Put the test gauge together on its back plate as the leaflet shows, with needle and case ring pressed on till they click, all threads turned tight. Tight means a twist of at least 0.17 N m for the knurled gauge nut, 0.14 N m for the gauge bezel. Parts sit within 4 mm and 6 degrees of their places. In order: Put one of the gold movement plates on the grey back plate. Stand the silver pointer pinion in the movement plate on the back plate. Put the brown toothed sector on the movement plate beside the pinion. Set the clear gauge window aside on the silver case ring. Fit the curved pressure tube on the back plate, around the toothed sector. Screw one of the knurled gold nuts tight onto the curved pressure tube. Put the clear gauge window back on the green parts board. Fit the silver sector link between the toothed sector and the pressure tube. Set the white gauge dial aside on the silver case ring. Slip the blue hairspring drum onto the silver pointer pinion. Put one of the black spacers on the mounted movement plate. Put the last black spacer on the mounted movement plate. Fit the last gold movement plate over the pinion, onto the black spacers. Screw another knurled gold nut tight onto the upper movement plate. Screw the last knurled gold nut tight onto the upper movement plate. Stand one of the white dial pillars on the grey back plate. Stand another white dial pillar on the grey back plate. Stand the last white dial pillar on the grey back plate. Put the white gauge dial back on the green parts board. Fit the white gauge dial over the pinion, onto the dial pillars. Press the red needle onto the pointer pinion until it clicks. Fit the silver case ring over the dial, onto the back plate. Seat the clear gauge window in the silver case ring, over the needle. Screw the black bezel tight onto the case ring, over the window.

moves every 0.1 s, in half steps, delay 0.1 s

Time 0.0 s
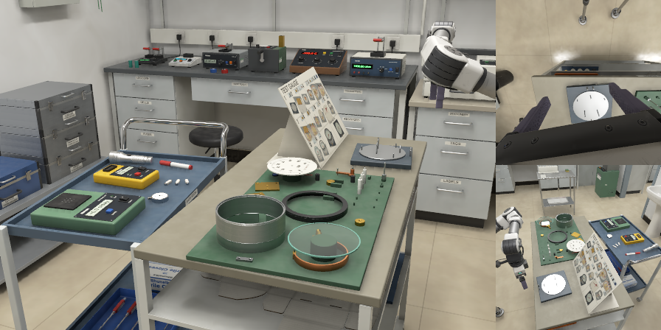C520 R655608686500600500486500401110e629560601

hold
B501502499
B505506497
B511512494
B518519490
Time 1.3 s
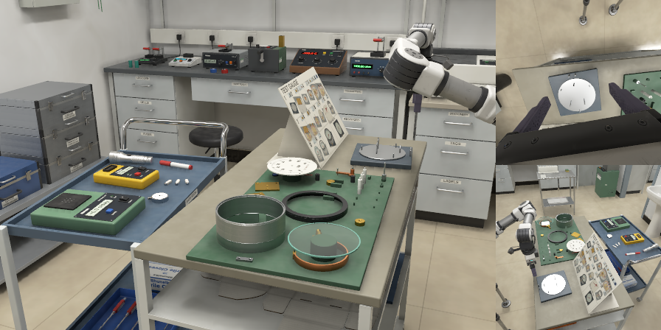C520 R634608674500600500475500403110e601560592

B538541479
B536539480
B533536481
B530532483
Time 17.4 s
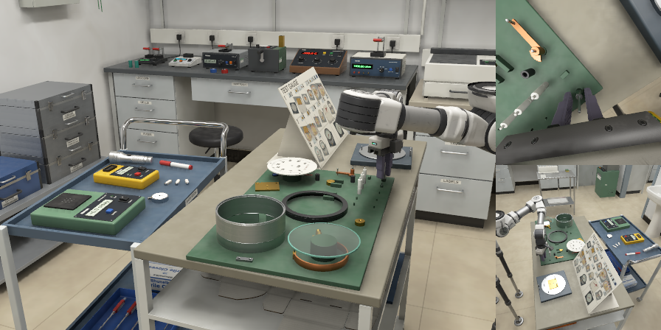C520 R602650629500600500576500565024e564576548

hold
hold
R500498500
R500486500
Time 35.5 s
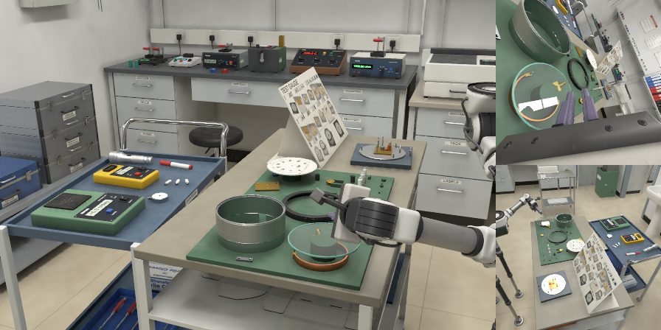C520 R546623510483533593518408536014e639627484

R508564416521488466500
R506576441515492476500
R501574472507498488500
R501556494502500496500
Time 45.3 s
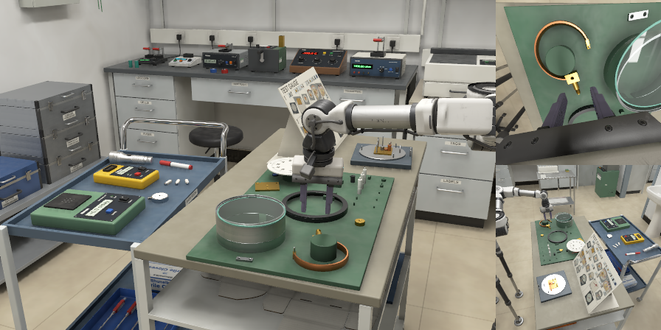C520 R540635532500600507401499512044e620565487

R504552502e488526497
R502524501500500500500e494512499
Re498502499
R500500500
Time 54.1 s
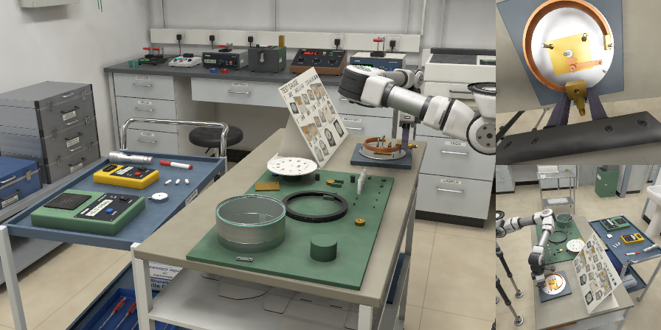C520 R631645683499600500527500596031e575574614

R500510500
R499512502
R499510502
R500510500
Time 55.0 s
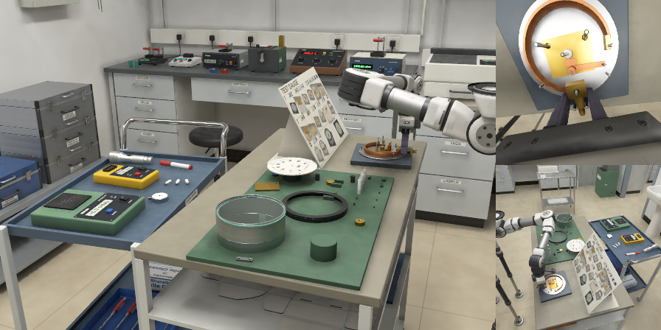C520 R631649683499600500527501596031e575576614

hold
hold
R501496498
R501472498
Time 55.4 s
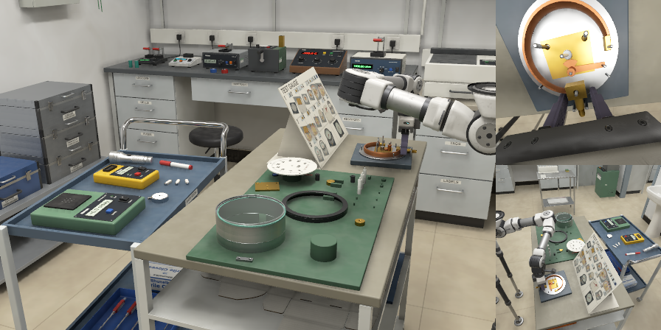C520 R631649683499600500527501596041e575576614

R498446495500500500494
R485428478
R470430454500498500500
R451454431500496500500e467480420
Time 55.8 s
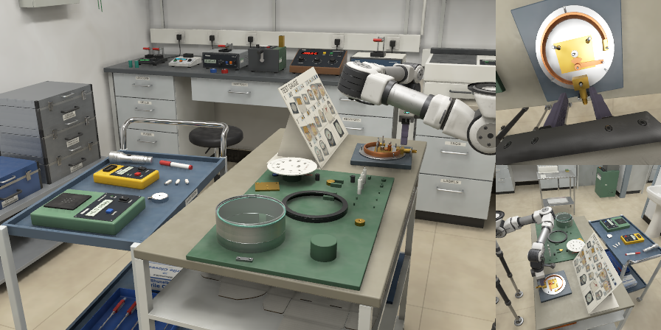C520 R629638680499600500527500596035e574571611

R440484418498496499500
R436500412498496499500
R436502410498496499500
R437502408498494499500
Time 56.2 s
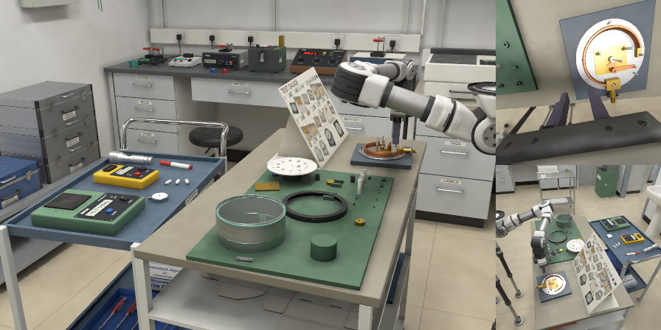C520 R617634663500600500524500597035e567568592

R435502409498494499500
R435502409e490510381
R436502410499496502500e497514379
R439502409499494502500
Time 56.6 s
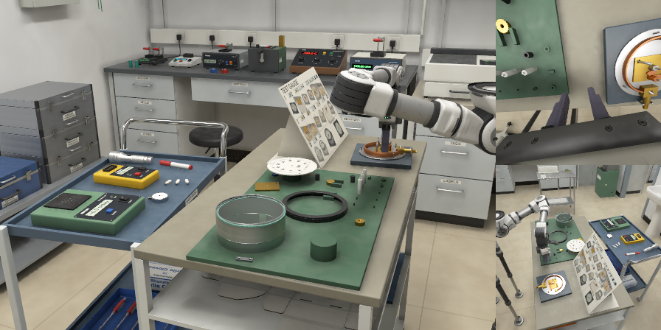C520 R604634644500600500521500598035e563569567

R440502407
R441500405498496499500
R442502406498494499500
R445502405
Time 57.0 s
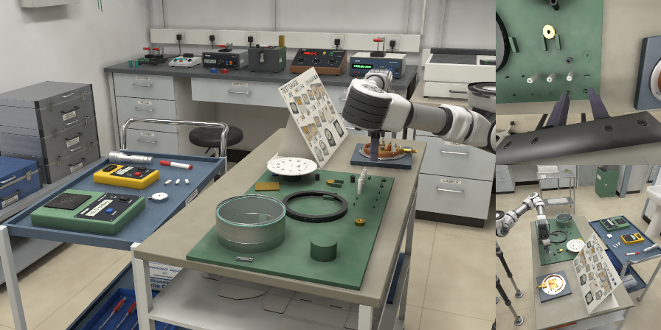C520 R591634625500600500517500599035e566572541

R449500402500496500500
R452500399498496499500e561524389
R455502398498494499500e567524400
R459502398e574524403
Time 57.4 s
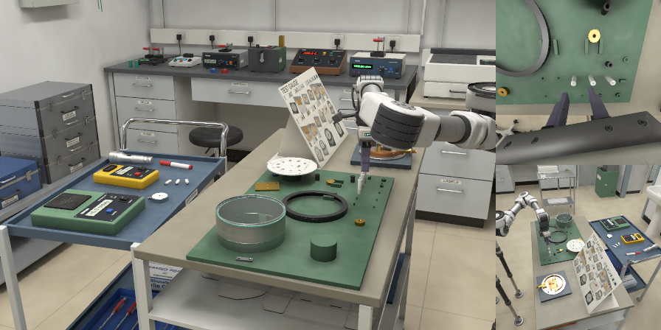C520 R581634604500600500514500599035e578576517

R464500395499496502500e582520409
R472500392499496502500
R477502392498494499500
R481502392
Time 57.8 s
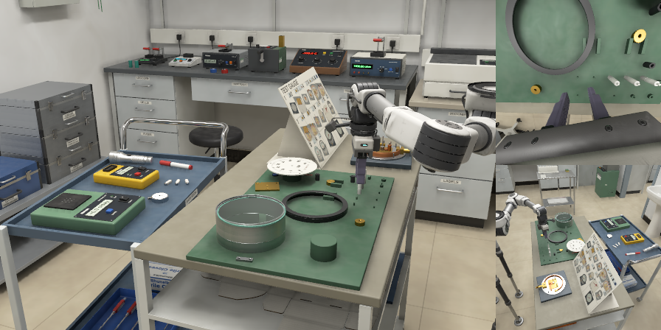C520 R574635582500600500511500599035e595581497

R483506393498496499500
R486524400
R488548416500496500500
R490560448
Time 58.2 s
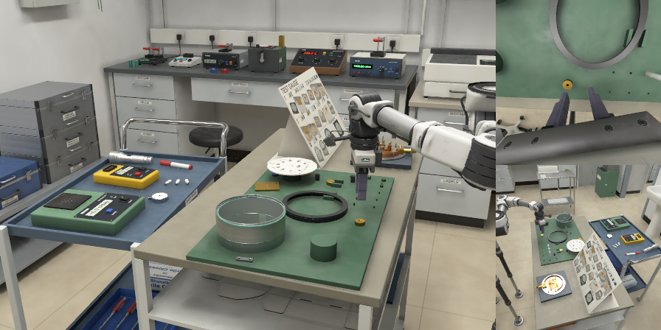C520 R571638561500600500509500600035e614585485

R495558476
R498536495497500501500
R500514500
hold
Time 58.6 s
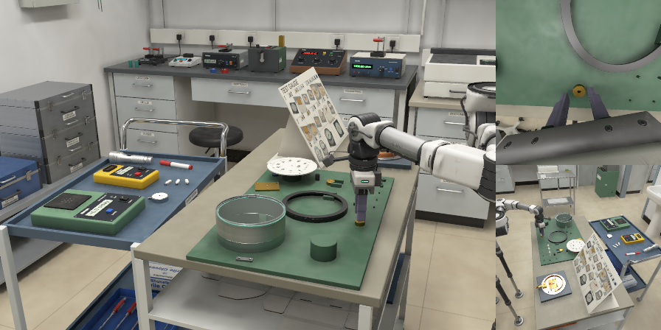C520 R570648556500600500508500600035e621591482

hold
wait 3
R502508501502500501500
R502516501e506522496
R502520501e503520497
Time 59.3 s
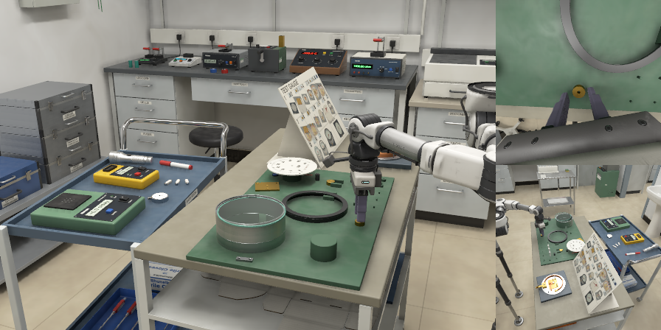C520 R570649556500600500507500600035e621592482

R500520500
R500514500
hold
hold
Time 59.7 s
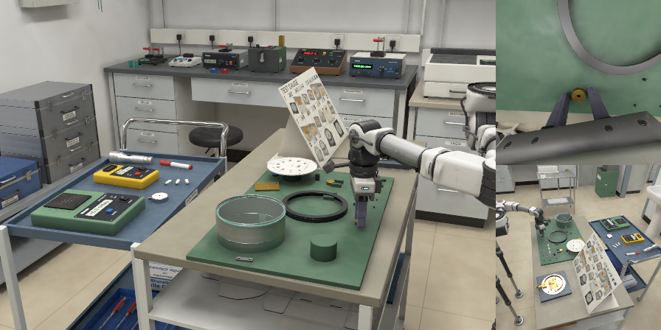C520 R570652556500600500507500600035e621595481

R500500500502500501465
hold
hold
hold
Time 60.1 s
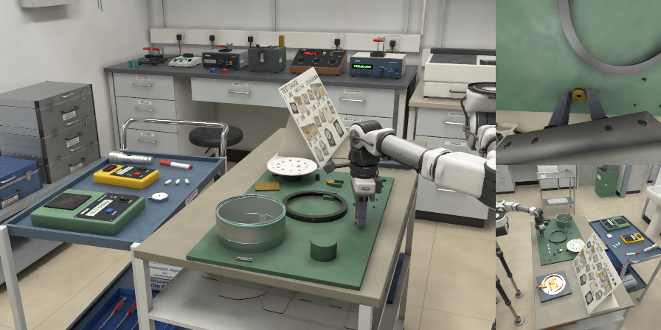C520 R570652556499600501507499600024e622595481

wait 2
R500498500
R500490500
R500476500
R502452501
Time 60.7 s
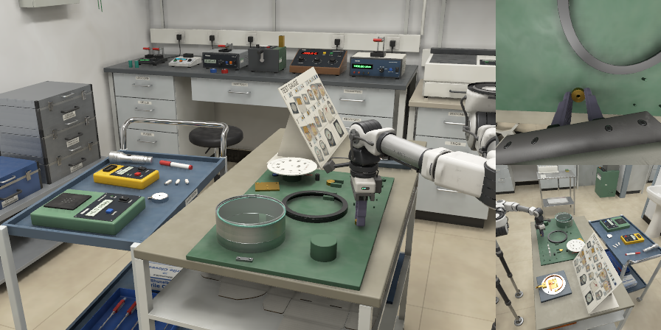C520 R570651556499600501507499600023e622595481

R502430505498498499500
R505418524
R509420550499496497500
R517438577501494498500
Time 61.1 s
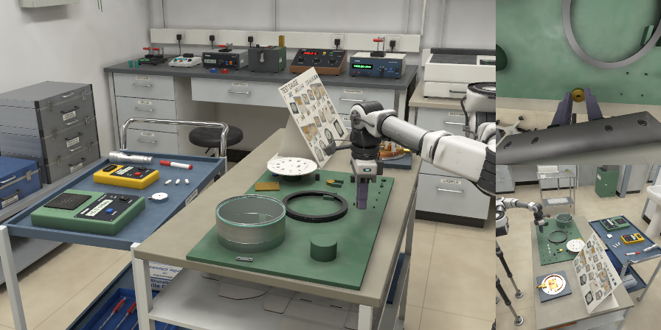C520 R571638558499600500507500600023e620587482

R522458596500494500500
R526472607500494500500
R531478611500492500500e405460568
R538486610502492501500
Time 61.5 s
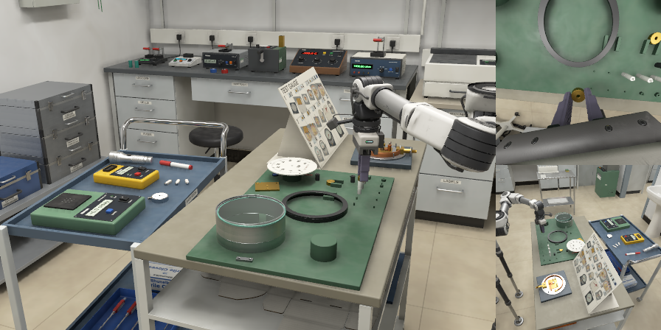C520 R575628576500600499502501600023e604577492

R543492608502492501500
R546498607501492498500
R548500607501492498500
R548502606502494501500
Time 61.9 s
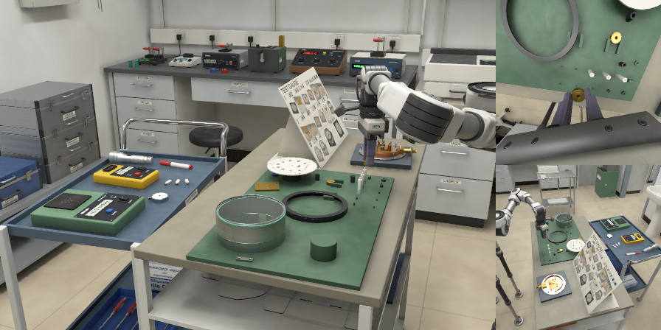C520 R583626599500600499496501600023e586568509

R551504605502494501500e431492616
R554508603502492501500e431514625
R554510603501492498500e444506631
R554510603500492500500e463488632
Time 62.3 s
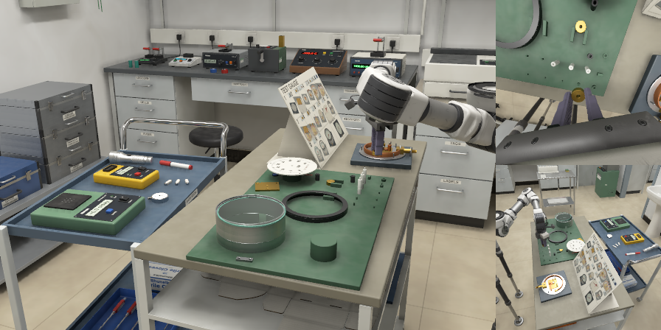C520 R594627621500600499491501600023e572565534

R554508602502494501500e469504633
R554510602502494501500e476522633
R554510602503492499500e488516630
R556510602500492500500e503502630
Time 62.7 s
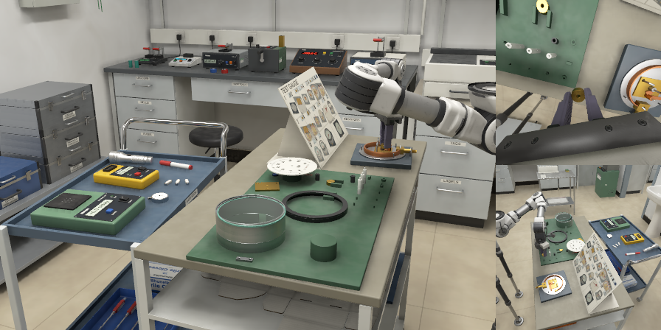C520 R605629642500600499486501599023e565565562

R556508602500492500500e516496626
R556510602502494501500e522500621
R554510602503494499500
R555514600503494499500
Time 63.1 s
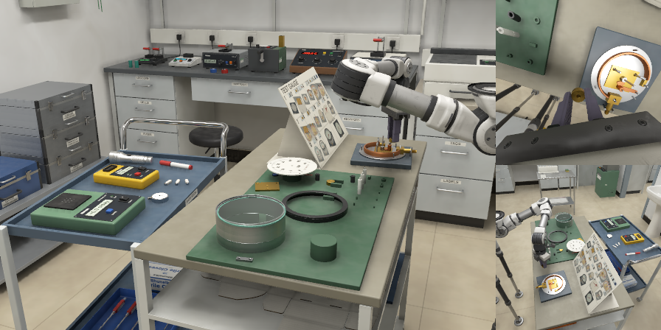C520 R617631663500600499481501598023e567566589

R550518596500492500500
R535534570
R520544539
R506534516
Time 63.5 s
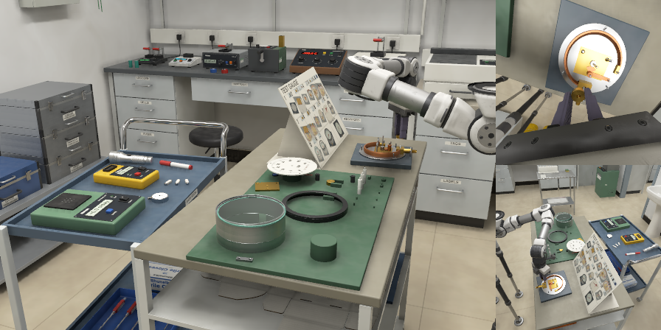C520 R627636682500600498476502597023e575568610

hold
hold
hold
hold
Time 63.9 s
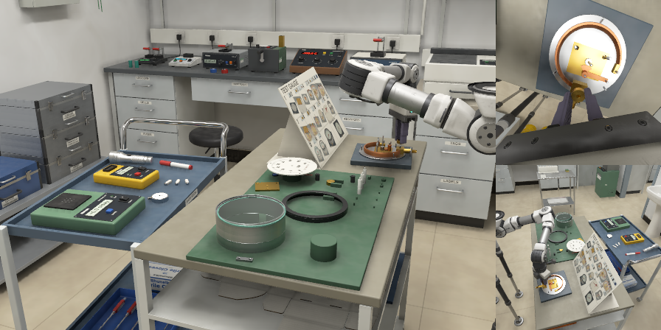C520 R628640684500600499476501597023e575570612

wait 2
R500502500
R500508500502498501500
R500512500
R500510500
R500508500
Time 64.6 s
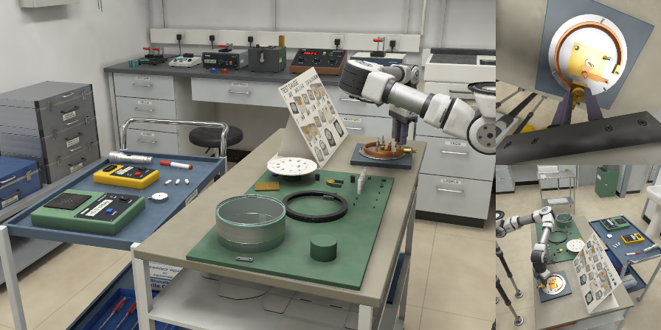C520 R628641684499600500476500597023e575570612

R500508500
R500510500
R500510500
R500508500
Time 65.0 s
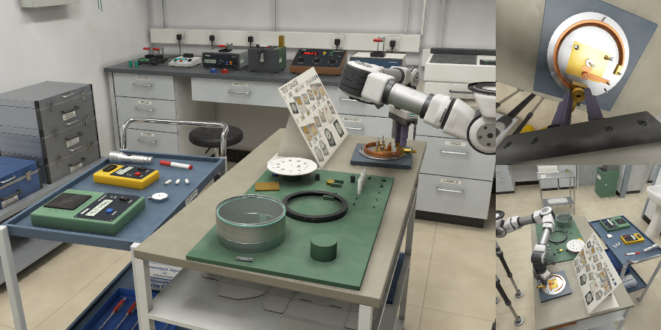C520 R628643684500600500475500597023e575571612

R500500500
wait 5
R498500499
hold
R498500499500508500500
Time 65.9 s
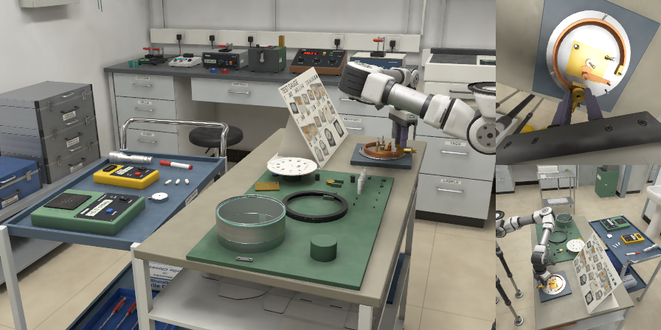C520 R628644684500600500475500597023e575571612

R498500499500546500500
R498500499500588500500
R498500499498610499500
R498500499498616499500
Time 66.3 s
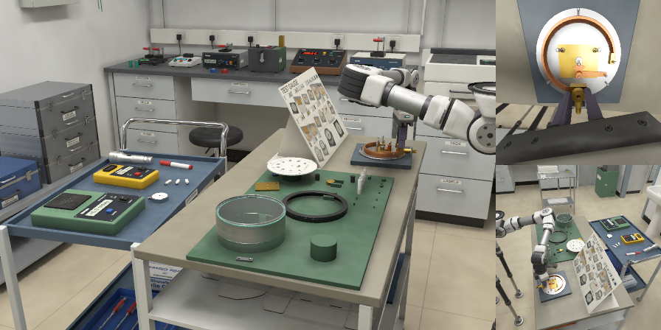C520 R628644684500600500516500599023e575573612

R498500499500616500500
R498500499499616502500
R498500499499614502500
R498500499498614499500
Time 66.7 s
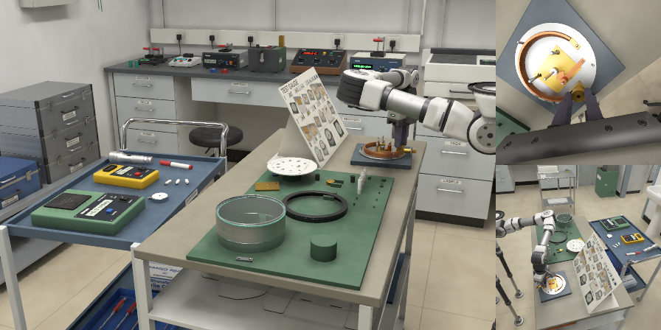C520 R628644684500600500577500563023e574576612

R496500498498616499500
R496500498498616499500
R496500498500616500500
R496500498500614500500
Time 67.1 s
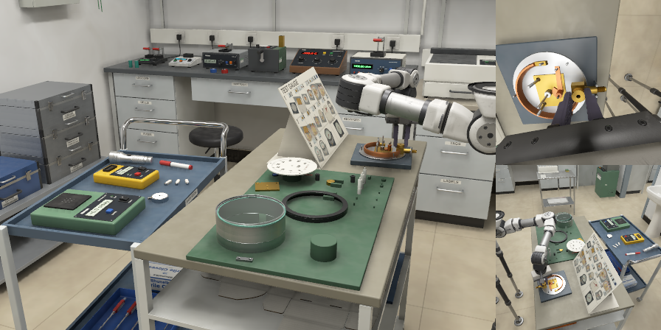C520 R628644684500600500597500476023e573580612

R496502498500614500500
R496502498497614501500
R496502498497616501500
R496502500499616502500
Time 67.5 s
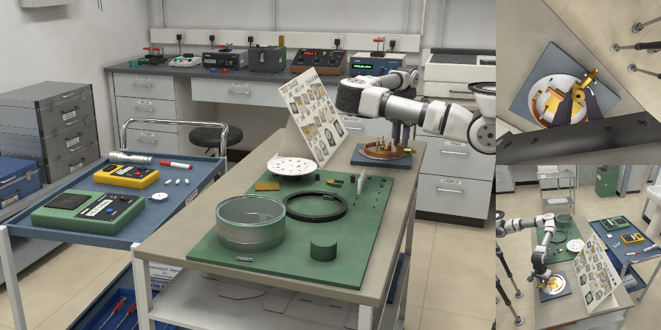C520 R628644684500600500558500418023e573582612

R497502501500614500500e496520498
R498502499498614499500
R498502499498616499500
R498502499498616499500
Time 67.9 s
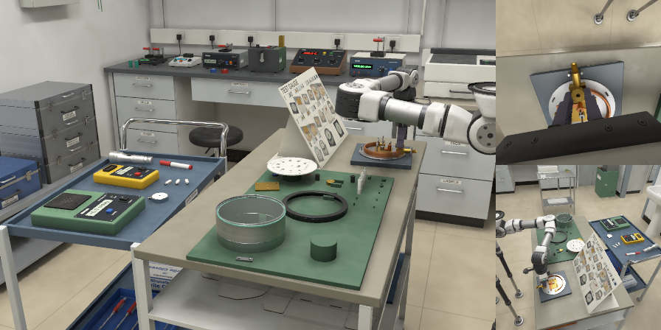C520 R628644684500600500469500405022e572586613

R499502497498614499500
R499502497499614502500
R499502497499616502500
R497502497497616501500
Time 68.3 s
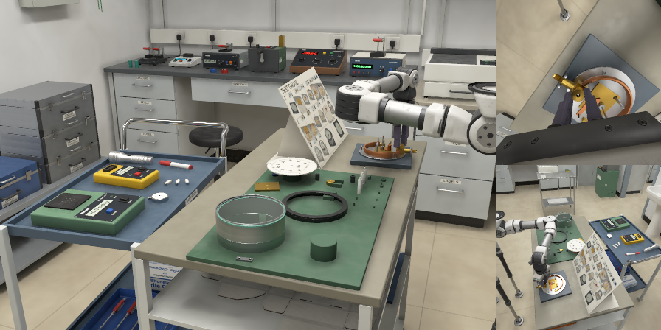C520 R628644684500600500409500458022e572587613

R497502497497614501500
R497502497497606501500
R495502496497570501500
hold
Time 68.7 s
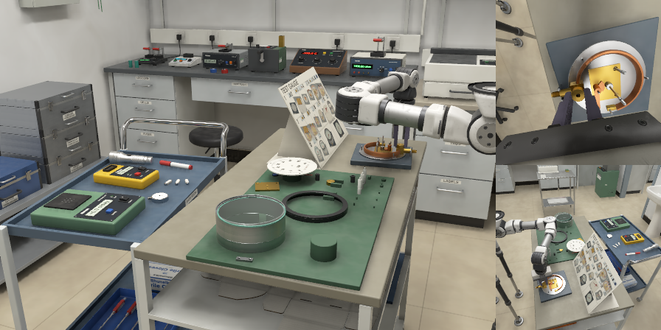C520 R628644684500600500406500533022e572589613

hold
hold
R500500500500500500500
hold
hold
R498500499
R500500500500500500500
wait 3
R500500500500500500510
R500500500500500500507
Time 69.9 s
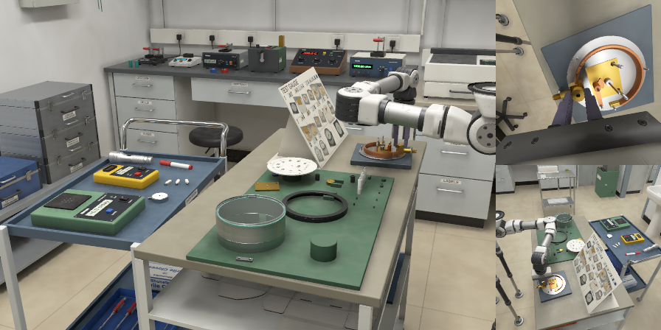C520 R628644684500600500408500539022e572589613

hold
hold
R500500500500488500500
R498500499499450502500
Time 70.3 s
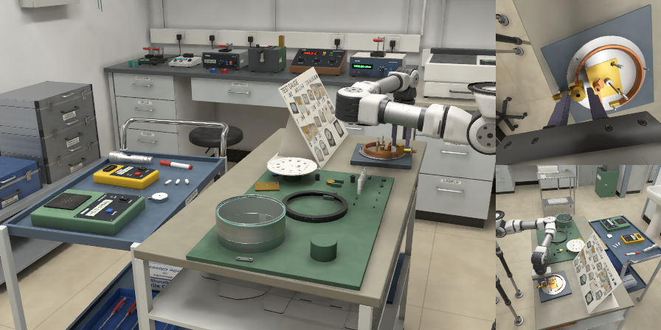C520 R628644684500600500408500539029e572589613

R497502497499412502500
R497502497500394500500
R498502499500392500500
R500500500500390500500
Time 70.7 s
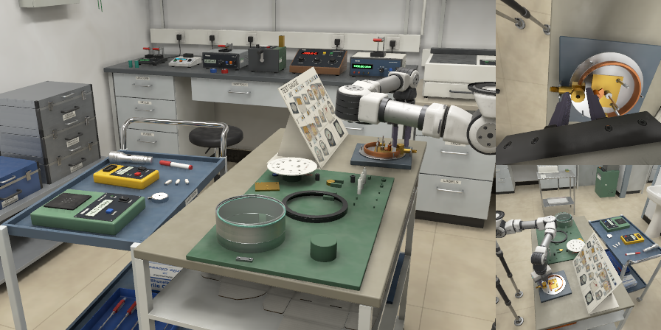C520 R628644684500600500401499488029e572587613

R500498500500390500500
R500498500502390501500e499496497
R500500500502390501500
R500502500500390500500
